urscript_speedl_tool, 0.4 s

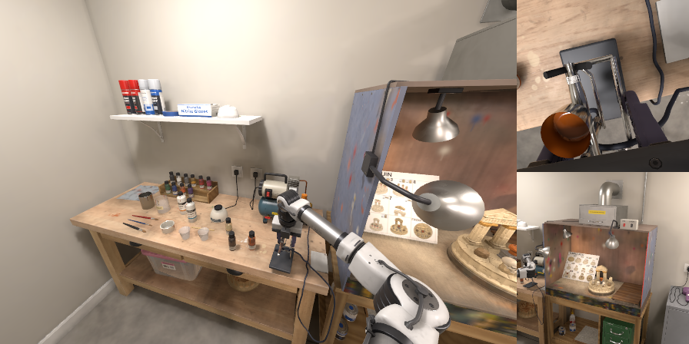R 116 547 544, 5 99 14, 95 0 -32, 47. Base. Head 0 23. Camera 1454, 0 39 92, 100 0 0

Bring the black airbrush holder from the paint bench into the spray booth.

speedl(in_tool([-0.192, 0.046, -0.030, -0.04, -0.01, 0.23]), a=5)
rq_move(169)
set_base([0.000, 0.000, 0.000])
set_head([0.00, 0.00])
